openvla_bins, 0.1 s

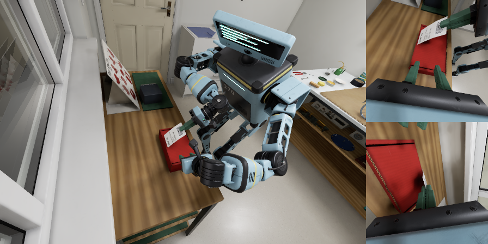R -1 33 790, -82 54 20, -48 -44 -76, 0. L 15 146 705, -36 -4 93, 93 -14 35, 38. Base. Camera 734, 16 -69 -71

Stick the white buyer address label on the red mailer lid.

131 132 132 128 128 128 1 123 124 134 128 128 128 87 128 128 128
